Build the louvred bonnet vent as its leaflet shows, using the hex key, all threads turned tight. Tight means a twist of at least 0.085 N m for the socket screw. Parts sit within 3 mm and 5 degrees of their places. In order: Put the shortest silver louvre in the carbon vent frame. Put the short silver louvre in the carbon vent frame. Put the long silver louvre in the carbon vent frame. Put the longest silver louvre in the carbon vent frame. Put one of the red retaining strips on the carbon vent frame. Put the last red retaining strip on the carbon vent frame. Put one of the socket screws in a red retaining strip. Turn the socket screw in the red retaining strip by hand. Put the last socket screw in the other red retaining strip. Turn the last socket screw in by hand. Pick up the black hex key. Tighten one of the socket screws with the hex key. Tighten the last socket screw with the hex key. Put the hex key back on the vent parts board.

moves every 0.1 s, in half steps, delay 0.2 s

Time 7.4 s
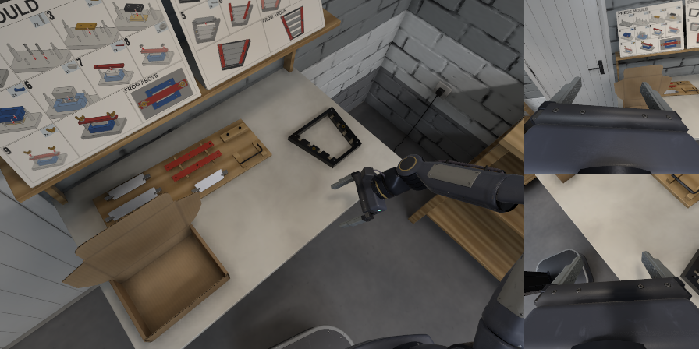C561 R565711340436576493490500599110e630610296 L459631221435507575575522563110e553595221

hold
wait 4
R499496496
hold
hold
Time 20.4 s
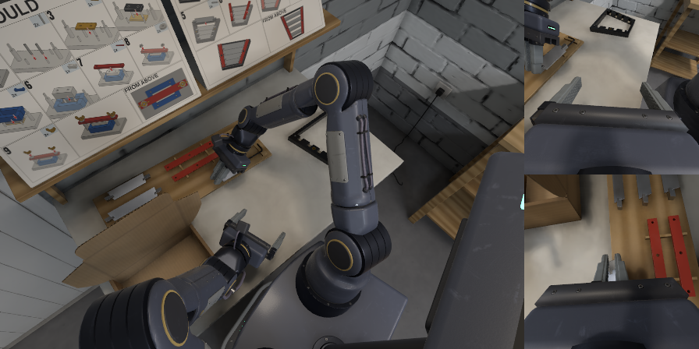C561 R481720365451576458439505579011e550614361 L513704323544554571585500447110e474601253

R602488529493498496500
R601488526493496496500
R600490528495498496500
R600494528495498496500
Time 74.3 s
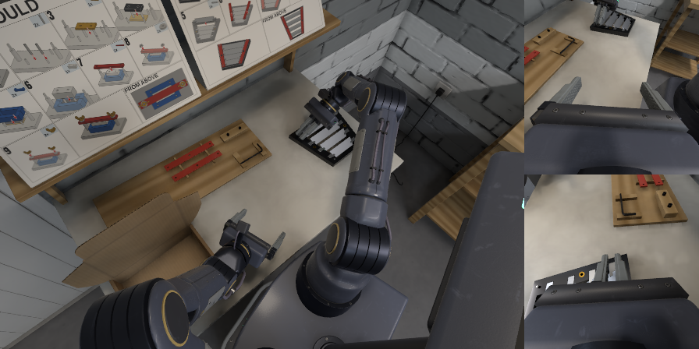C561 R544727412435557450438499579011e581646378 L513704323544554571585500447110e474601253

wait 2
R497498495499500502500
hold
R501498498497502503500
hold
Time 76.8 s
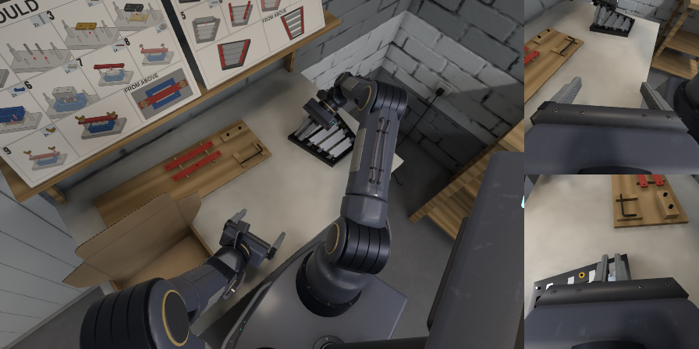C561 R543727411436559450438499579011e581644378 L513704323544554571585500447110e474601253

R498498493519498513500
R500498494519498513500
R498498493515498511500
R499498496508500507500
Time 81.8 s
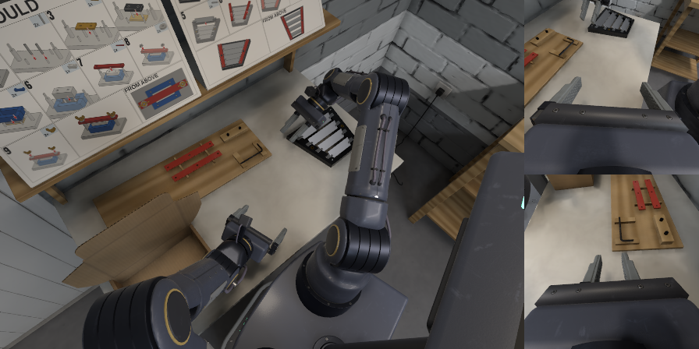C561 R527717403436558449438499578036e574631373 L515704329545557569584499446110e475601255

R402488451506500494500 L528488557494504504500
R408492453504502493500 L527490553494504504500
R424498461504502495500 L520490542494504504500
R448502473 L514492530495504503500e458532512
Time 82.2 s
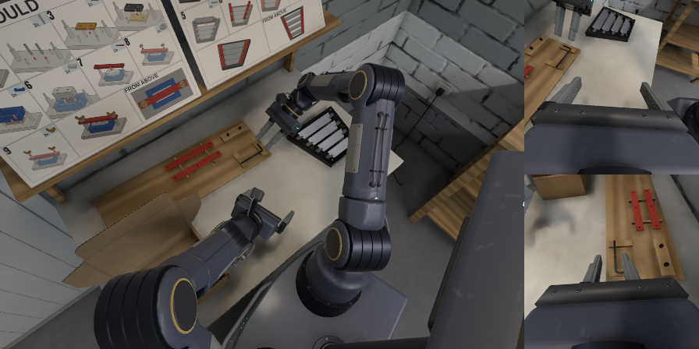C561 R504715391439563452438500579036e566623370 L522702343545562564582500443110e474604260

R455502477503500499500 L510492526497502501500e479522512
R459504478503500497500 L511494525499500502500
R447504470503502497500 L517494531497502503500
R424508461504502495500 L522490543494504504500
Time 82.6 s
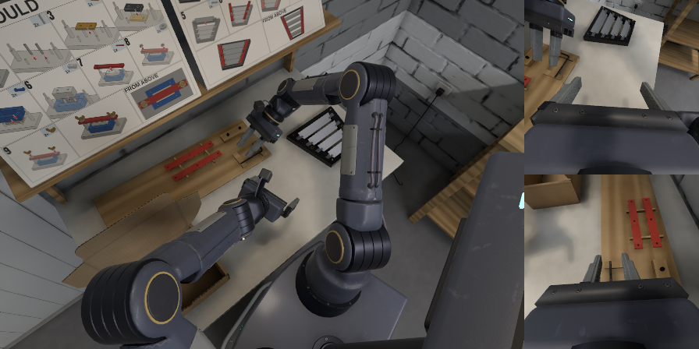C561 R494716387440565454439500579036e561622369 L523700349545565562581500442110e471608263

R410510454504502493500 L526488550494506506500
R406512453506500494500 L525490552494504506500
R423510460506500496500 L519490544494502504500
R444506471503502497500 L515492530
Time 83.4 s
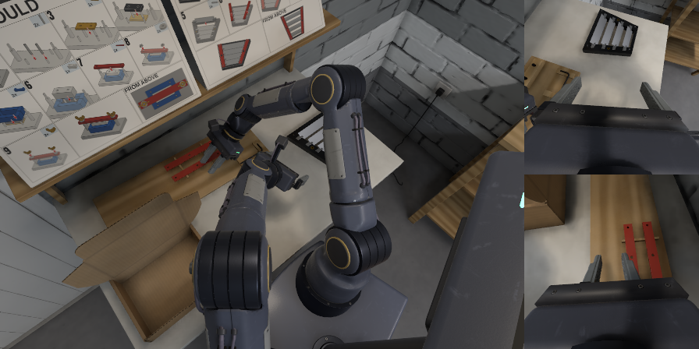C561 R468720374443571458440500580036e547623367 L531698365543571555579500438110e501606272

hold
hold
hold
L499498497
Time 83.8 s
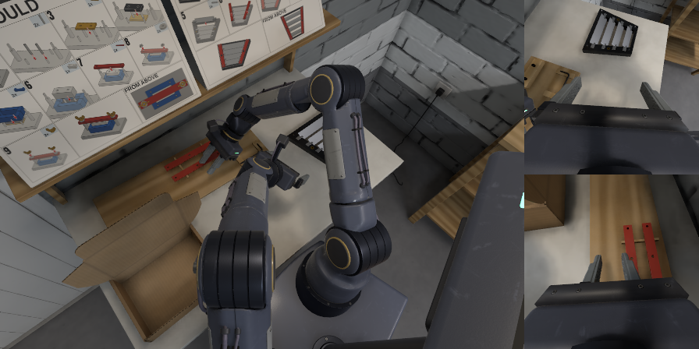C561 R468720374443571458440500580036e547623367 L531698365543571555579500438110e501606271

R497498495 L497498497 B500499500
R494498492501498498500 L494498494 B500498499
R491498489 L492500491 B499496498
R489498488 L489500490 B499495497
R485498487 L487498489 B498494497
R482498484 L483498486500498500500 B498493496
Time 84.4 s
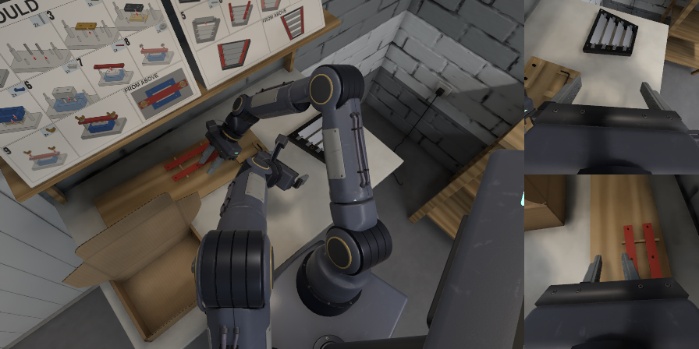C561 R468720374444571457440500580036e547623368 L530698365544571555579500438110e500606272

R479498481500498500500e480500496 L480498483 B498492496
R479498481e478502495 L478498484502498501500 B498491495
R473498479502496501500e480502496 L474500483 B498489495
R474498477e482504496 L476498482500498500500 B497488494
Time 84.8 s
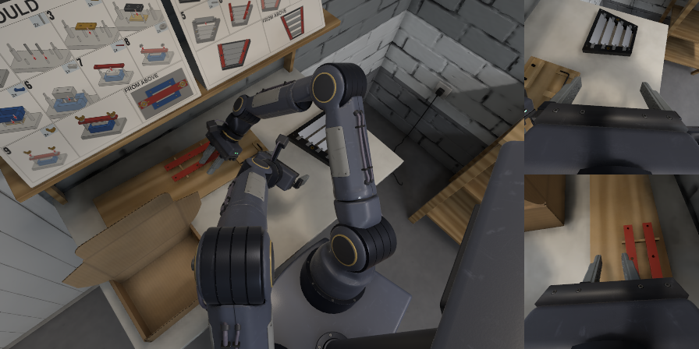C561 R467720374444571457440501580036e548623369 L530698365544571556579500438110e500604273

R471498474500498500500e478504497 L473498481500496500500 B497488494
R469498471500498500500e476506496 L471498478 B497487493
R466498470e476504496 L466498476500498500500 B497486493
R466498470500496500500e474506496 L466500476500498500500 B496485492
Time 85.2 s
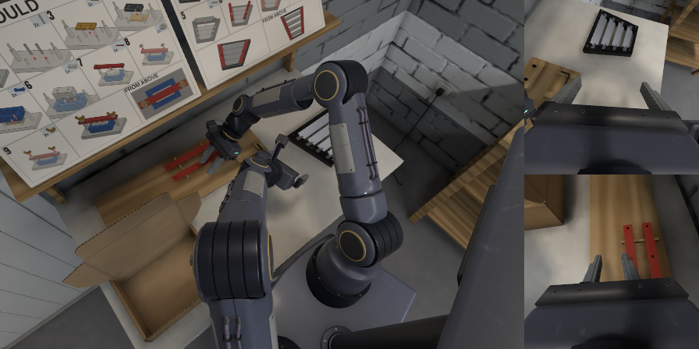C561 R467720374444571458440500580036e550623372 L530698365543571556579500438110e499603275

R466498470e473506493 L466500474500496500500 B496485492
R462498467500496500500e471508493 L462498473500496500500 B496484492
R462498467e471506493 L462498473500496500500 B496484492
R461498466500496500500e469506492 L462498473 B496484491
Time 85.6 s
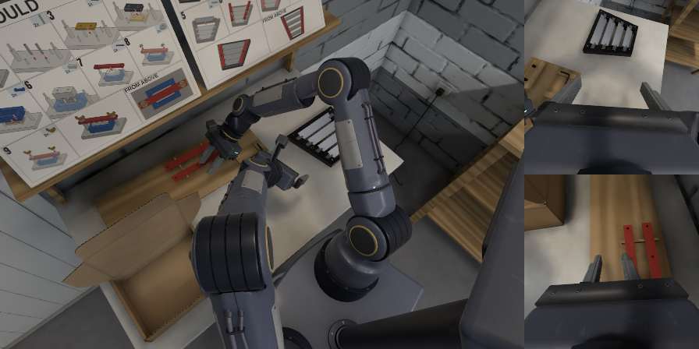C561 R467720374444571458440500580036e552624375 L530698365543571556579500438110e500601276

R459498464e469508492 L461498472500496500500 B496483491
R461498466502496501500e470508490 L461498472 B496483491
R459498464e468508489 L461500472500496500500 B496483491
R459498466499496502500e468508489 L461500472 B496483491
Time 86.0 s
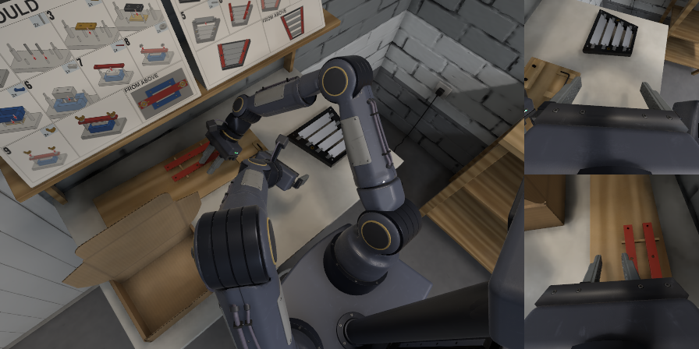C561 R467720374444571458440500580036e555625378 L530698365544571556579500438110e501600277

R459498466 L461498472500496500500 B496483491
R461498466500496500500 L461498472 B496483491
R461498466 L462500473500496500500 B496484491
R462498467500498500500 L464500476 B496484492
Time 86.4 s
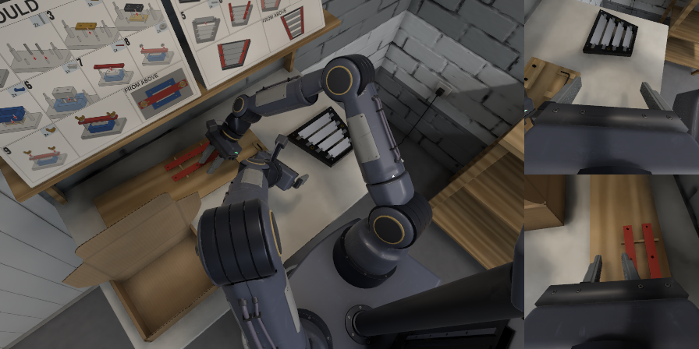C561 R468720374444571457440500580036e557627380 L530698365544571556579500438110e502598279

R462498467500496500500 L462498475500496500500 B496484492
R466498470 L466498476 B496485492
R466500470500498500500 L468498477500498500500 B497486492
R466498470500498500500 L466500476500498500500 B497486493
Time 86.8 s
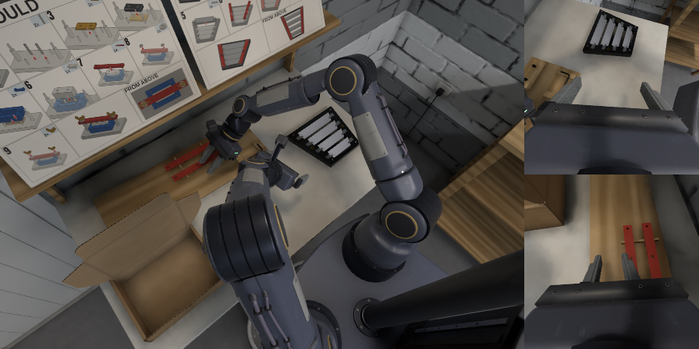C561 R468720374444571457440500580036e559628381 L531697365544570556579500438110e504598280

R469498473500496500500 L469500479500496500500 B497486493
R473498474 L473500481 B497487494
R475498475 L476498482500498500500 B497488494
R476498477502498501500 L476498484500498500500 B497490494
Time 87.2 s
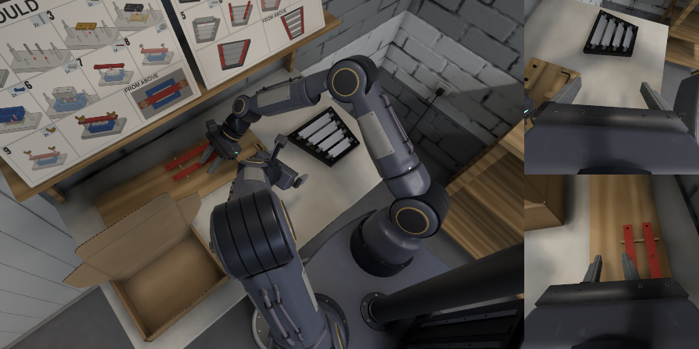C561 R468720374444571457440500580036e561630382 L531698365544570556579500438110e507597281

R479498481 L478500484 B498491495
R480498483500498500500 L482500486500498500500 B498492496
R483500486 L483500486 B498493496
R487498487 L489498488 B498494496
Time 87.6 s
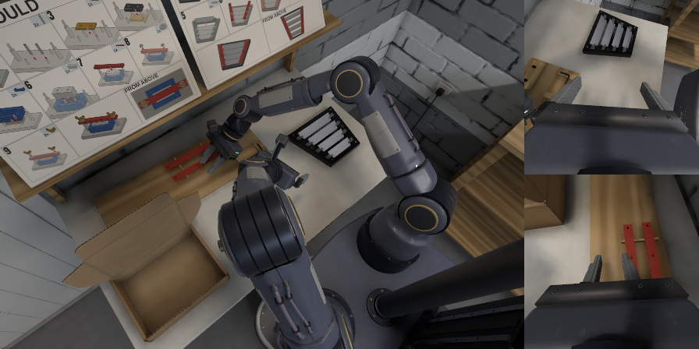C561 R468720374444571458440500580036e562631383 L531698365544570556578500438110e509597282

R489496488 L492498491 B499495498
R490498491 L492498493499498502500 B500496498
R496500494500498500500 L493500496 B500497499
hold
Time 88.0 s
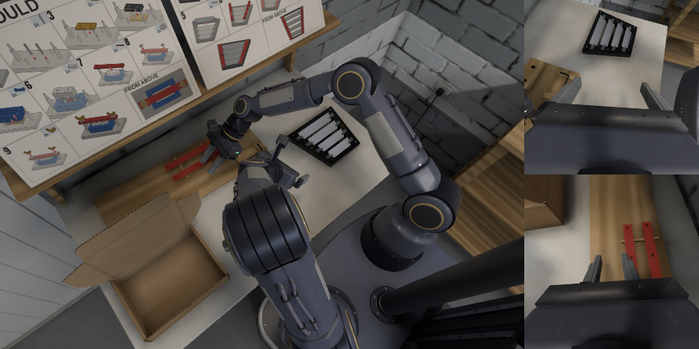C561 R468720374444571458440500580036e562632383 L531698365544570555578500438110e510596282

hold
R501498498
hold
hold
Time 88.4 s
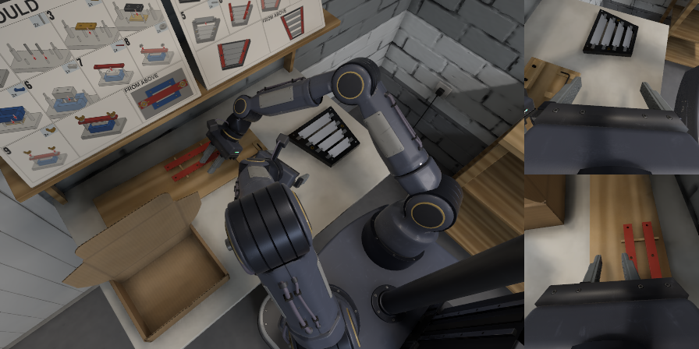C561 R468720374444571457440500580036e563632383 L531698365543571556579500438110e510596282

R489500501501500498500
R475504505503500497500
R458514512506500496500
R451520520506502496500
R458520520504502495500
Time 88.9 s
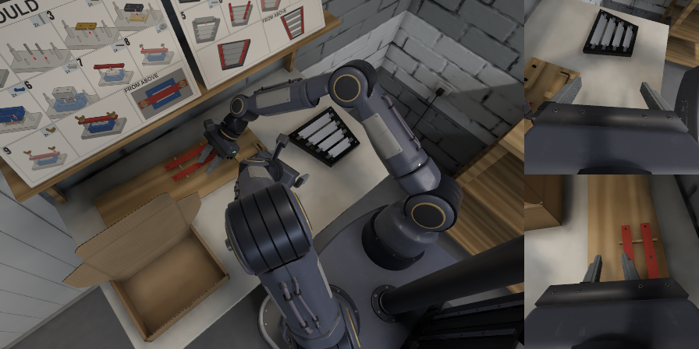C561 R464721375445573458440500580036e558636381 L531698365543571555579500438110e510596282

R472516516503500497500
R487508506503500499500
R497500501
hold
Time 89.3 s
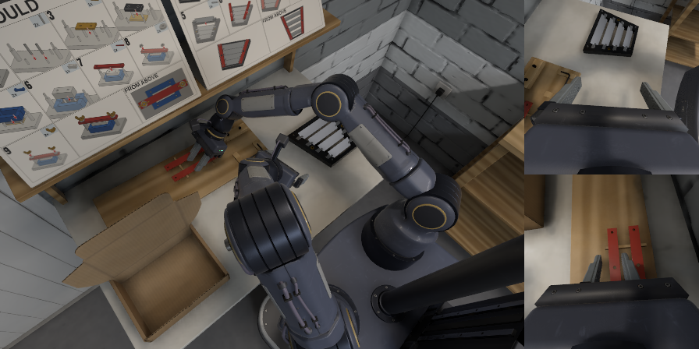C561 R456725379448575460440500580036e551643378 L531698365543571555579500438110e510596282

hold
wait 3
R502498501
R504500501
hold
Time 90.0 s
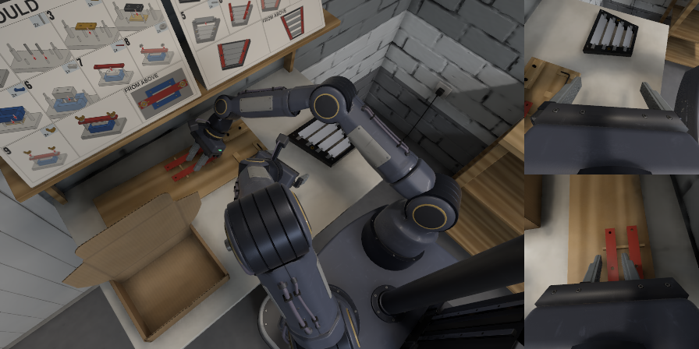C561 R456725379448576461440500580036e552643378 L531698365543571556579500438110e510596282

R503498499
hold
hold
R501502496
R499506496
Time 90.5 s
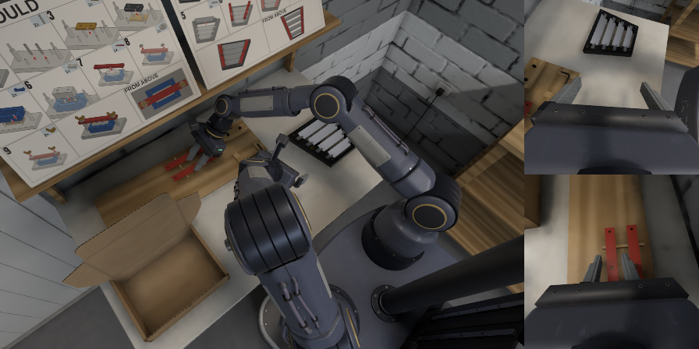C561 R456725380448576461440500580036e552643378 L531698365543571556579500438110e510596282

R499512496
R499514497
R501514498
R501510498
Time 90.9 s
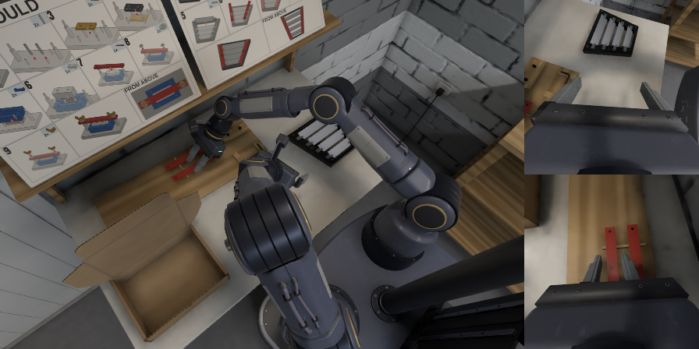C561 R456727379448576461440500580036e551644378 L531698365543571556579500438110e510596282

hold
hold
R503498499500500500464
hold
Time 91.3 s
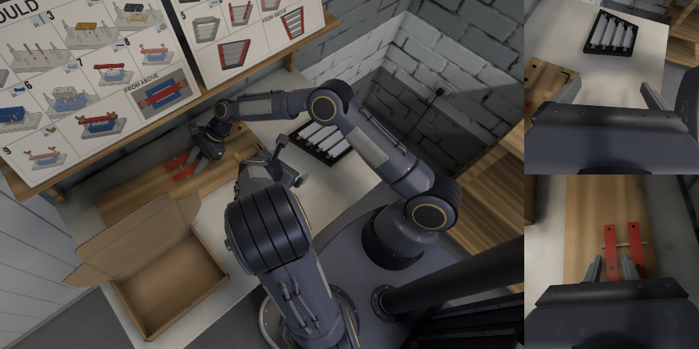C561 R456729379448576461440500580036e551645378 L531698365543571556579500438110e510596282

hold
hold
hold
hold
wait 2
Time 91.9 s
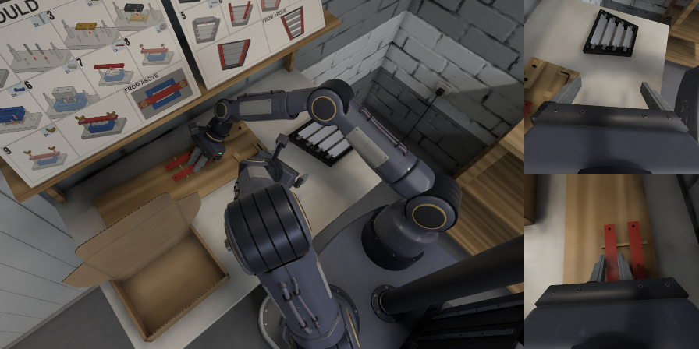C561 R456729379448576461440500580021e551645378 L531698365543571556579500438110e510596282

R503492499
R504488499
R513480504500504500500
R528478511500512500500
R553482524500522500500
R577488534500530500500
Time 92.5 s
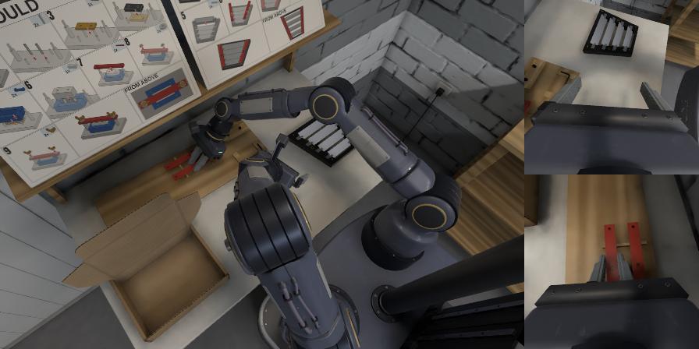C561 R458726380446576463443500582021e554641379 L531698365544571555579500438110e510596282

R592494540500534500500
R598496542500536500500
R600498543500538500500
R598498542500538500500
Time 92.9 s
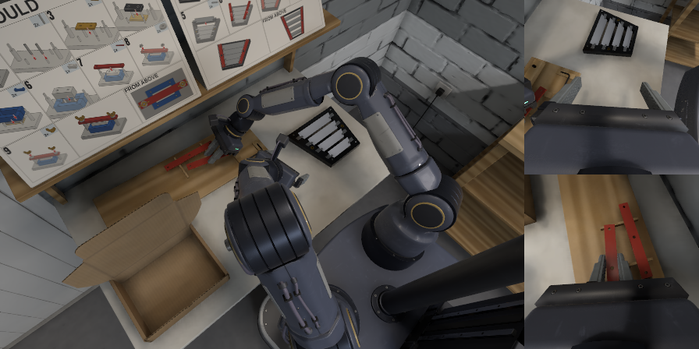C561 R474724387439575475462500592021e569628385 L531698365544571555579500438110e510596282

R598498542500538500500
R602498544498540499500
R603498538498540499500
R604498530500538500500
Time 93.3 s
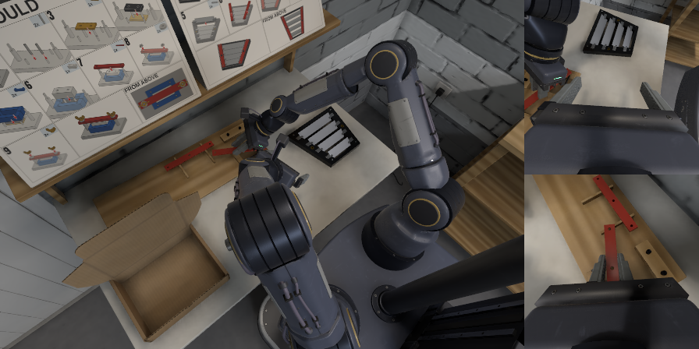C561 R497724398434575495493500600021e588622391 L531698365544571555579500438110e510596282

R603498519500538500500
R604500511500538500500e607514520
R606498505500538500500e607516514
R608498504500538500500e600512503
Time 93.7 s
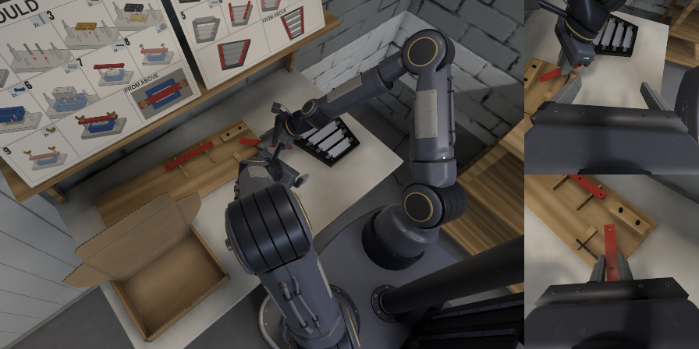C561 R519724403436575514522501598021e610622395 L531698365544571555579500438110e510596282

R609498502500538500500
R604500502500536500500
R594502501500534500500
R576506499500528500500
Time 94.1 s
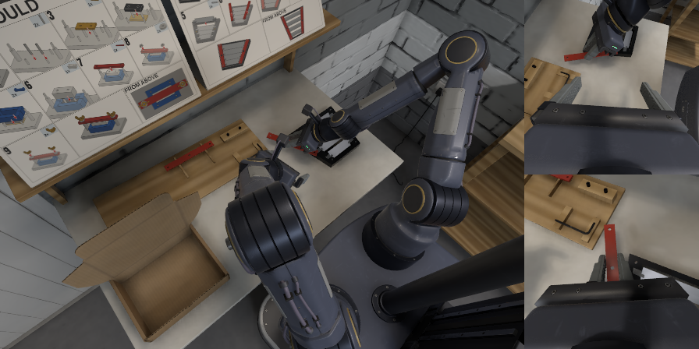C561 R542724405442575531548501588021e630623394 L531698365543571555579500438110e510596282

R547508498500518500500
R523510499
R507506498
hold
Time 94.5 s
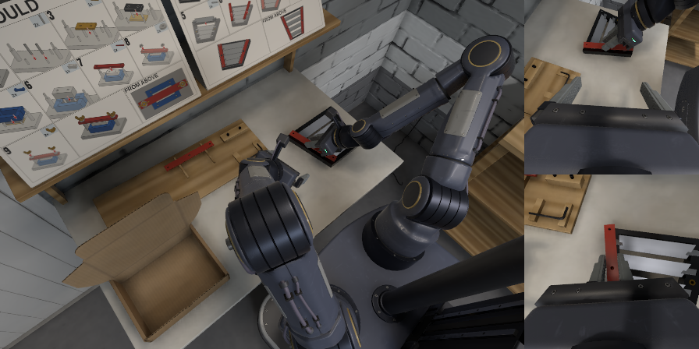C561 R553726405447575539560501580021e637625393 L531698365543571555579500438110e510596282

R501498498
R501498498502502501500
hold
R501498498500500500500
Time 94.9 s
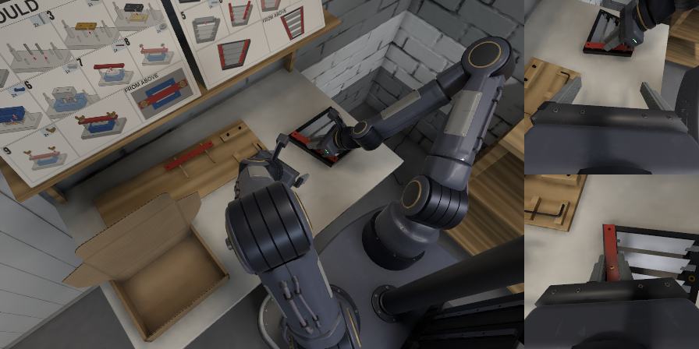C561 R554726405447575539560501580021e637625393 L531698365543571555579500438110e510596282

hold
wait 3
R499498496
hold
R499500496
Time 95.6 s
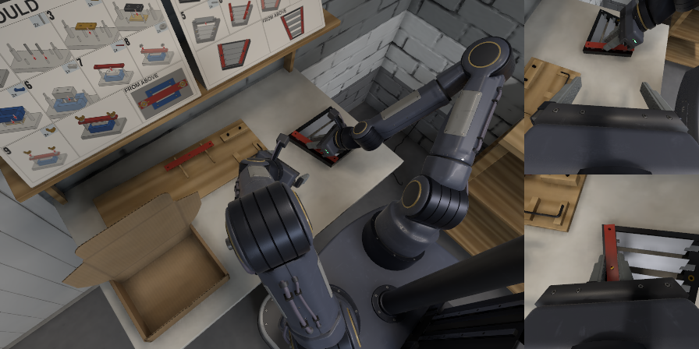C561 R554726405447575539560501580021e637625393 L531698365543571555579500438110e510596282

R499500497
hold
hold
R496498499
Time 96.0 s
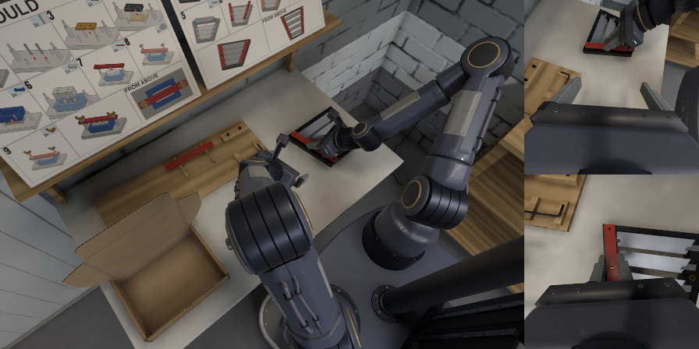C561 R554726405447575539560501580021e637625393 L531698365543571555579500438110e510596282

R493500502501502498500
hold
R498502499
R501502498
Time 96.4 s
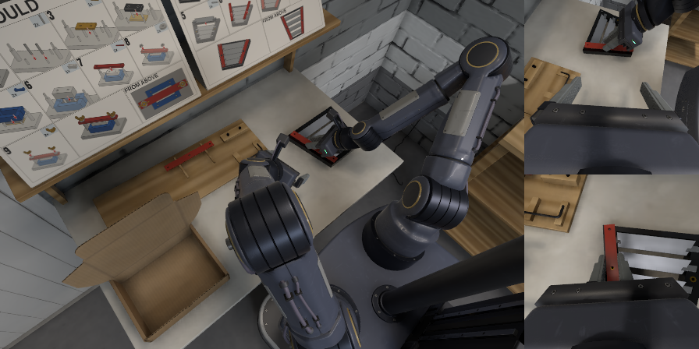C561 R553726405448576540561500579021e635625394 L531698365543571555579500438110e510596282

R501502498e503510503
R501504498e503510505
R501504498e501510504
R499504497e498508506
